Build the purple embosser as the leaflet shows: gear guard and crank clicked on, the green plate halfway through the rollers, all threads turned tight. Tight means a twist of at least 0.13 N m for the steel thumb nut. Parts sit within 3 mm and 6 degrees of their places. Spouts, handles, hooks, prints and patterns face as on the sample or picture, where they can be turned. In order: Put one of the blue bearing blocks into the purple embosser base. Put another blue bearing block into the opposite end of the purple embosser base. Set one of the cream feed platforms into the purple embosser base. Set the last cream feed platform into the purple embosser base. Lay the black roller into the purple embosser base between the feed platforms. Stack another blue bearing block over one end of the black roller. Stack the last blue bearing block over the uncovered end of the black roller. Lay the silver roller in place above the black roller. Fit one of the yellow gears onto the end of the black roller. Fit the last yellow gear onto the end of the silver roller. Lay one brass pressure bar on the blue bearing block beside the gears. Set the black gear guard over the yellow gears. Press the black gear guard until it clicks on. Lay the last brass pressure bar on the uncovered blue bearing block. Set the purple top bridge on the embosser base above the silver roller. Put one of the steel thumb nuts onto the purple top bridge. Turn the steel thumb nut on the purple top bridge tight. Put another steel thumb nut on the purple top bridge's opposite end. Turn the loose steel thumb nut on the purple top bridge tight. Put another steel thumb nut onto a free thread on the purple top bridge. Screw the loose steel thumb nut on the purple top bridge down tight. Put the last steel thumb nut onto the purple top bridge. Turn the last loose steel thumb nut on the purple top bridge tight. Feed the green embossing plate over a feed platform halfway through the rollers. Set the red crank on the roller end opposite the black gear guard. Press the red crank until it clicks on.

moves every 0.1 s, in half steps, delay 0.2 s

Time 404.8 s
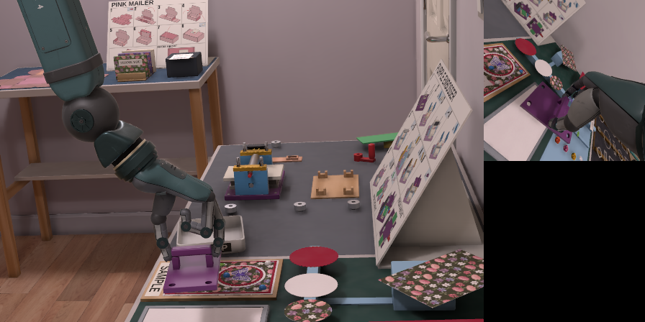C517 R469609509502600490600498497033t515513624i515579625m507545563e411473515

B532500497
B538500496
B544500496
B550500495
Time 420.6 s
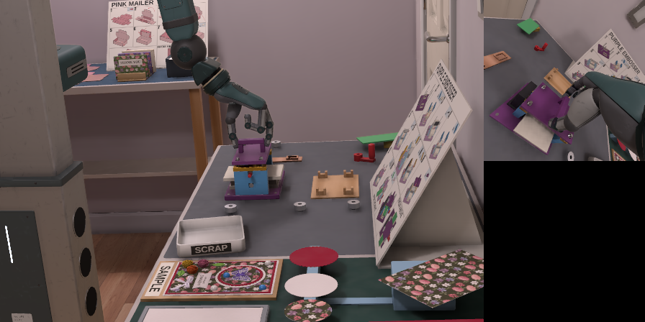C517 R493616666502600497599498487034t516513625i515579625m507545563e440479671

R504502498
R503500500
R499498501
R496498502
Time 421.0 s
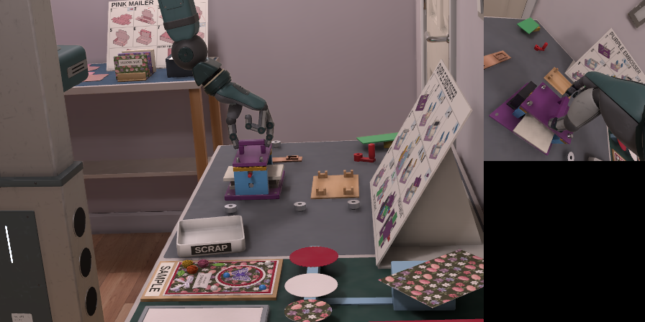C517 R493617666501600497599498487034t516513625i515578625m507545563e441479671

R494500500
R494500500
R496500502
R499502501
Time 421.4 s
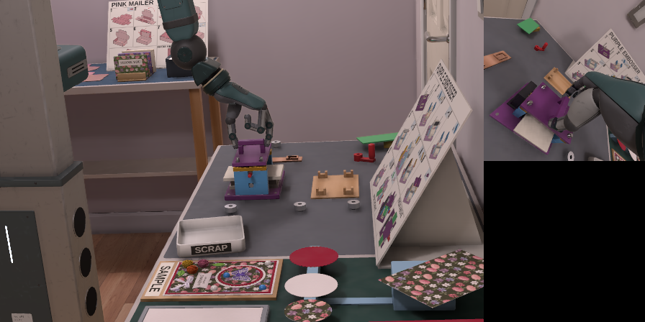C517 R493616666502600497599498487034t516513625i515579625m507545563e440479671

R500502500
R500504500
R500506500
hold
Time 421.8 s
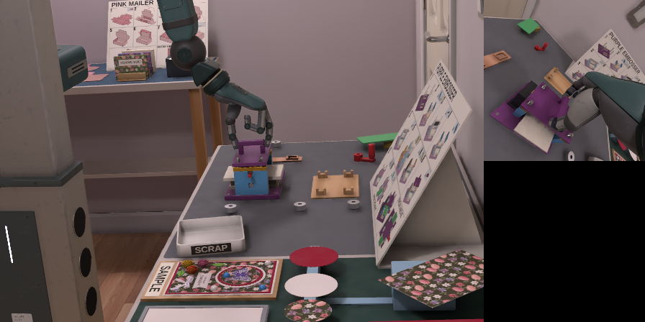C517 R493617666502600497599498487033t516513625i515579625m507545563e441479671

hold
hold
R500502500
hold
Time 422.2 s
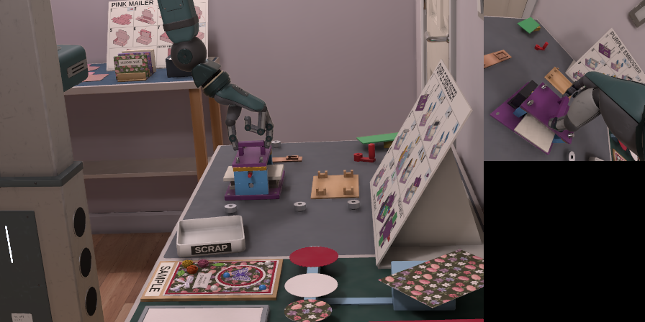C517 R493617666501600497599498487033t516513625i515579625m507545563e441480671

hold
R500502500t501517497i502483497
Rt500506500i500494500
Rt500499500i500501500
Rt500497500i500503500
Rt500495500i500505500
Rt500494500i500507500m500499505
Rm500498507
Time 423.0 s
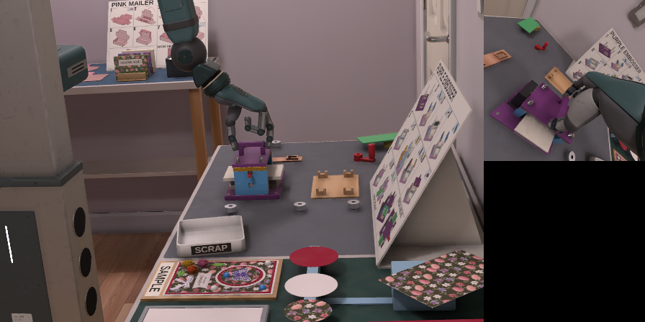C517 R493618666501600497599498487037t516511625i515582626m507545563e441480671

Rt500498500i500503500m500499509
R500498500
R500484500t499501500i500499500m500501504
R500468500t499505500i500495500m500501503
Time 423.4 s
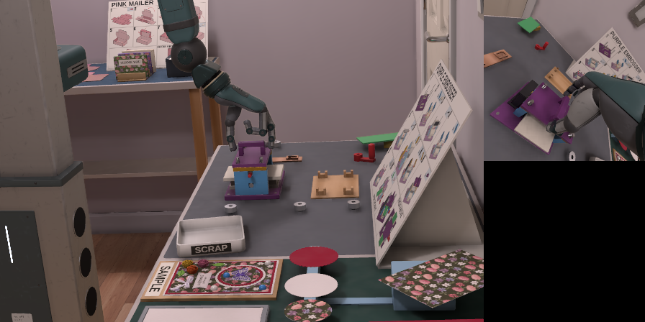C517 R493618666501600497599498487044t516506625i515588626m507543572e441480671

R499456499t500511500i500489500
R497454494500502500500t500510500i500489500
R491468480501506499500t500510500i500489500
R485486461501512499500t500507500i500494500
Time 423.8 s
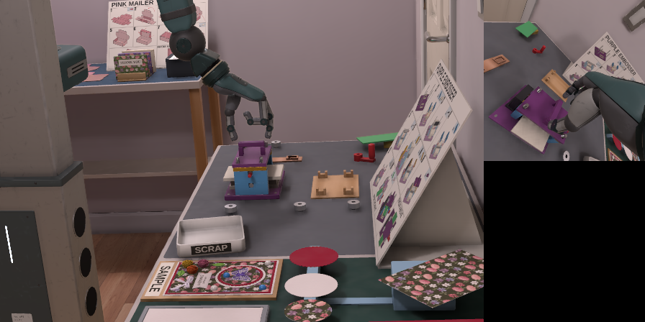C517 R493609665502600497599498487032t515514625i515578626m507544574e435474672

R476496436501518499500t500502499i500495499
R467500416501524499500t501514497i502483496m500500497
R463500405501528499500t500502499i500496499m500499500
R462502403501528499500t501510498i501491498m500500498
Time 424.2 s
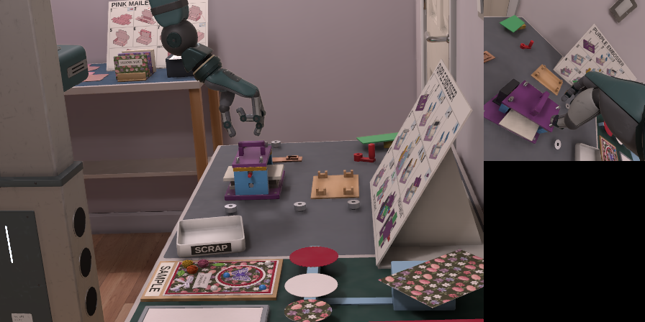C517 R489607655502600497597497477023t515520624i515571625m507544574e433472668

R465510415500524497500t500495501i499509502m500500502
R473520433500520497500
R483542457500512500500
R491564475500506500500
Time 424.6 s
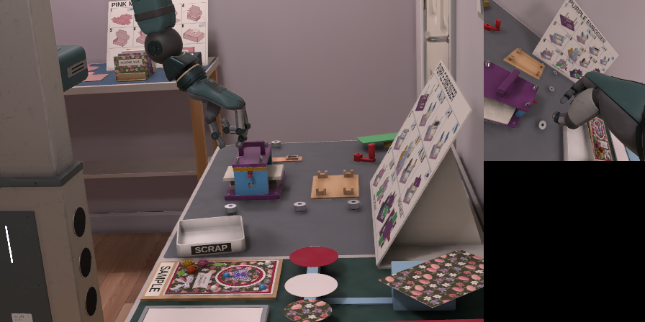C517 R481609637504600498591496458014t516526623i516566624m507544574e430472658

R494582489
R498586496
R499566499
R499542499
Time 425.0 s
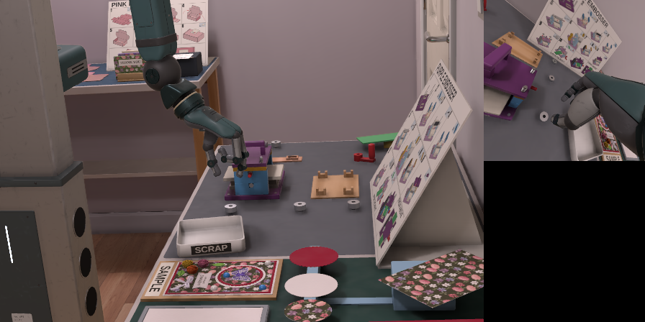C517 R480626633504600498589496454021t515521624i515572625m507544575e440487649

R499520499
hold
hold
hold
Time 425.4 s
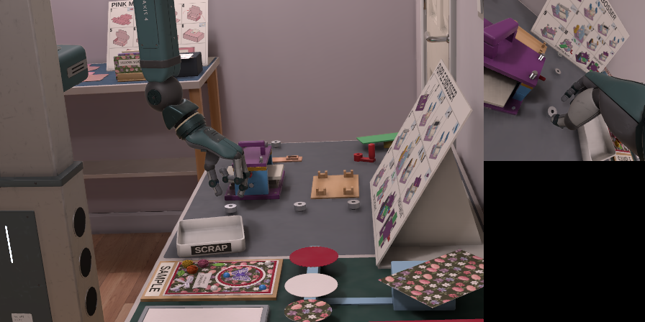C517 R480631633504600498589496454021t515521624i515572625m507544575e442492648

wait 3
R499508501
R499520501
R500530500
R500532500
R500528500
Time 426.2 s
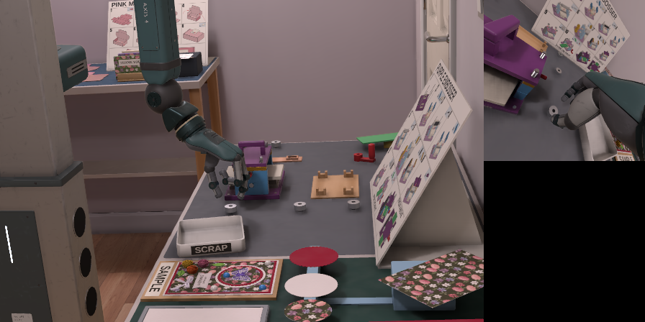C517 R480633633504600498589496454021t515521624i515572625m507544575e443494647

R500520500
R500512500
hold
hold
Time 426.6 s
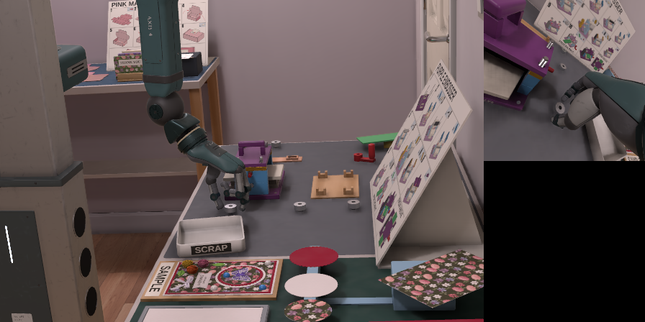C517 R480639633504600498589496454021t515521624i515572625m507544575e446500646

Rt500505500i500495500
hold
Ri500495500
Rt500504500i500495500
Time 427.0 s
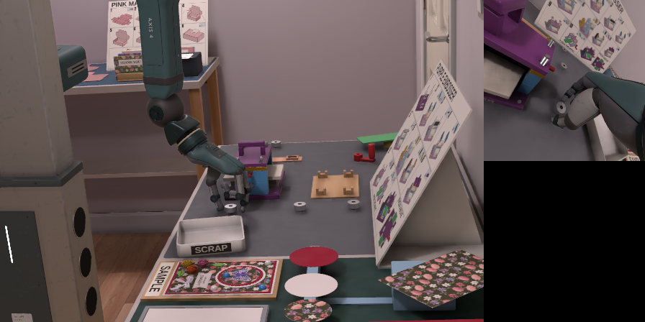C517 R480640633504600498589496454019t515522624i515570625m507544575e446500646

R500500500i500495500
Rt500503500i500495500
Rt499504500i500495500
Rt500502500i500497499m500500499
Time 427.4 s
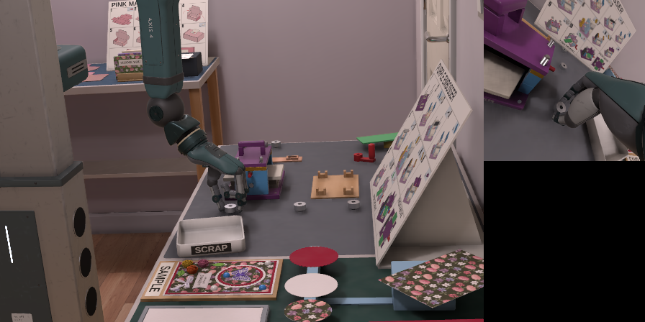C517 R480640633504600498589496454012t516526624i515564626m507544575e446500646

Rt500506499i501494498m500500497
Rt500507498i501493497
Rt500509498i501491498m500500497
Ri501492498m500500497
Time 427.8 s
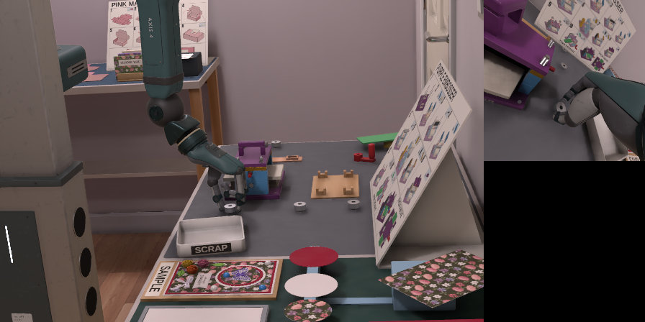C517 R480640633504600498589496454011t515527624i515562625m507544572e446500646

Rm500500497
Rt501509498m500500497
hold
R500498500m500500497
R500484500
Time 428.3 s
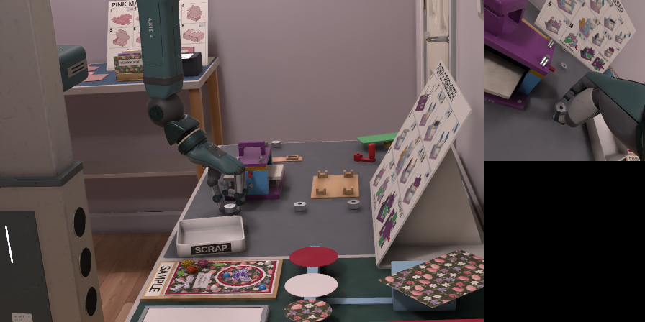C517 R480640633504600498589496454010t515527624i515562625m507544568e446500646

R500464500
R500438500m500500497
R500414500
R500402500
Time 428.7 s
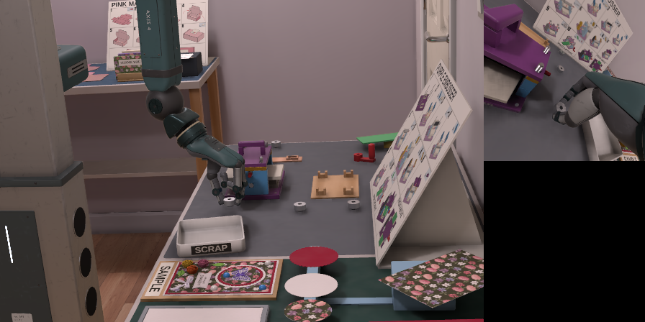C517 R480632633504600498589496454010t515527624i515562625m507544566e443493648

R500402503m500501498
R503418511500496500500
R511440524500494500500
R524466547501488501500
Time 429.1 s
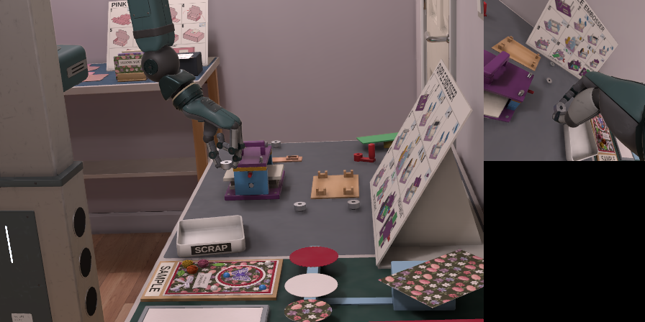C517 R480614633504600498589495455011t515527624i515562625m507545563e434479652

R534484568501480501500
R540494585500476500500
R545498595500474500500
R547500599500474500500
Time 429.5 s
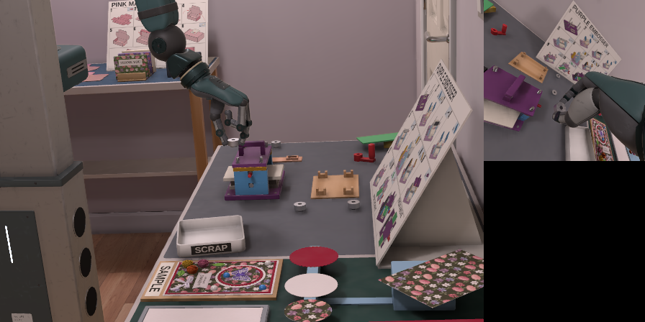C517 R485607644504600498594496465011t515527624i515562625m507545563e430472660

R545502601501476499500
R545502598501478499500
R541504591500478500500
R530516570500484500500
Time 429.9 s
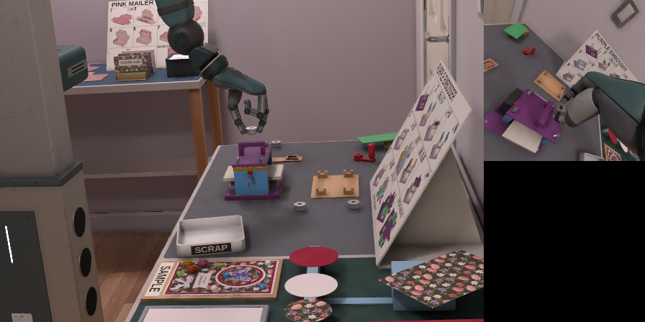C517 R496607667504600499599496485011t515527624i515562625m507545563e435473673

R520530546501490499500
R512534525
R503532511
R499520504500500500500
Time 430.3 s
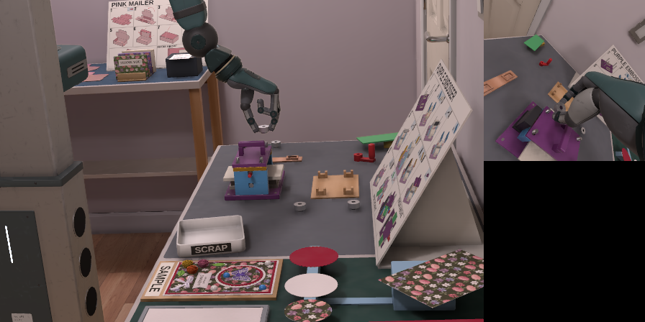C517 R501612677504600499600496494011t515527624i515562625m507545563e439477677

hold
hold
hold
hold
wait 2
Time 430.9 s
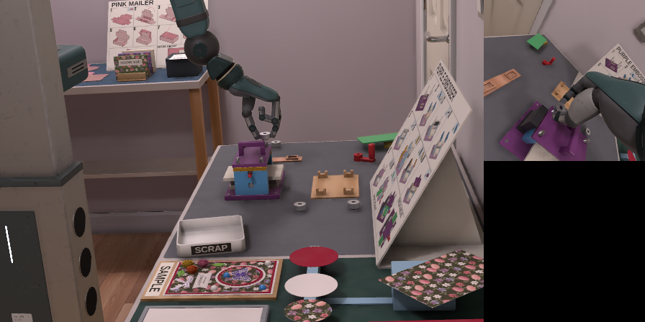C517 R501615678504600500600496494011t515527624i515562625m507545563e442480678

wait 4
R503502500
R503506500
R500508500
R500508500
R500510500
R500510500
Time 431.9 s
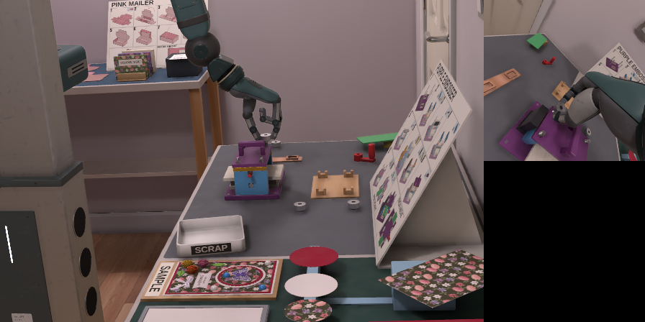C517 R501617678504600500600496494011t515527624i515562625m507545563e443482678

R500510500
R500508500
hold
hold
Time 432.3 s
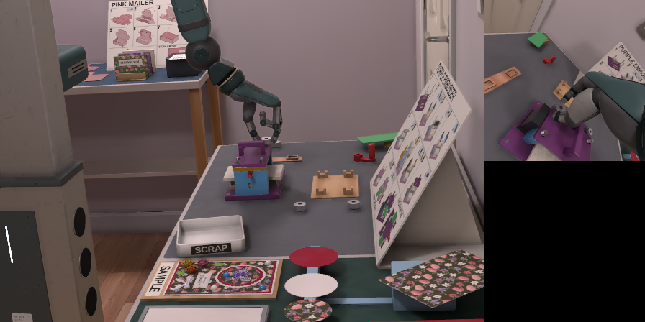C517 R501619678504600500600496494011t515527624i515562625m507545563e444483678

Rt501504499i501496499
Rt500499500i500499500
Rt500498500i500502500
Rt500496500i500504500
Rt500496500i500505500
Rt500497500i500505500m500500501
Rt500501500m500499505
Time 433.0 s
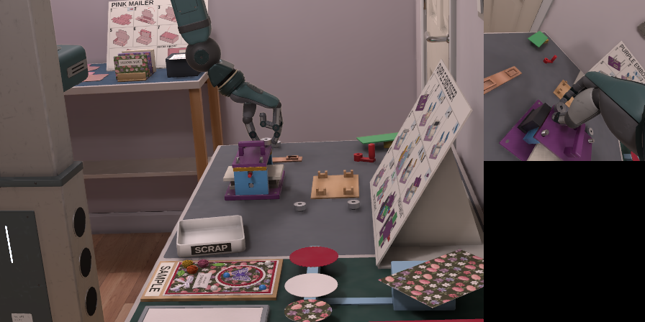C517 R501619678504600500600496494014t515525624i515564625m507545563e445483678

Ri500502500m499499506
R500500500500500503500m499500506
R499498499500500508500m499500506
R499496499500500517500m500499505
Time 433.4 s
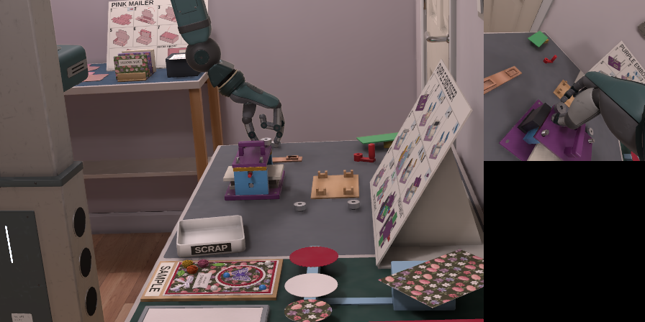C517 R501619678504600500600496494017t515524624i515569626m507544567e445483678

R500496497502500524500m500499504
R498498496502502530500m500500502
R498496496502502530500
R497496497501500525500m500500501
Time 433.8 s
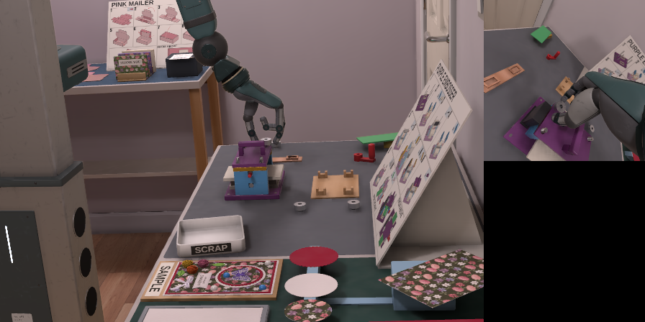C517 R501619678493600500600507494016t515524624i515569626m506543573e444482678

R497496497501500520500
R496498493500502511500
R490500485500504503500
R480500481500504500500i500497499
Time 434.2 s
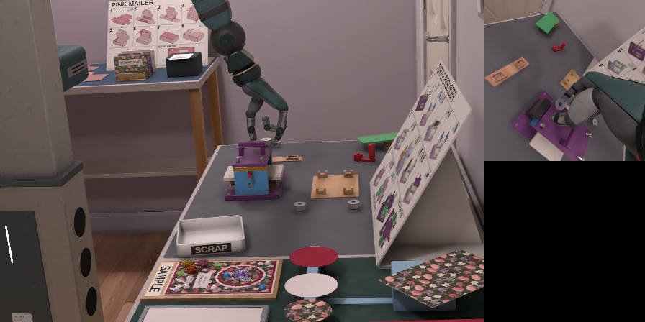C517 R500618677474597502596526493018t515524624i515571626m506543574e443482677

R473500488
R472500498i500496499
R472500509
R478500518500496500500
